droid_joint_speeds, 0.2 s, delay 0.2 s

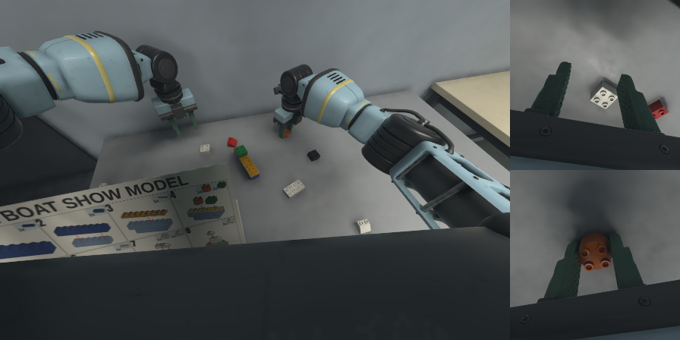R joints 99 13 -72 48 68 -88 -5, 654 -157 14, -1 0 -100, 61 -79 -1, 31. L joints 125 23 -116 63 107 -72 61, 638 201 79, 0 0 -100, 42 -91 0, 50. Torso joints 393. Base. Head -4 58. Camera 188 -5 502, 53 -4 -85, -7 -100 0

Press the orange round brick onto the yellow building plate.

[0.06, 0.04, 0.03, 0.10, 0.02, -0.10, 0.05, 1.00, 0.00, 0.00, 0.00, 0.01, 0.00, 0.00, 0.00, 0.55, 0.000, 0.000, 0.000, 0.00, 0.00, 0.00]
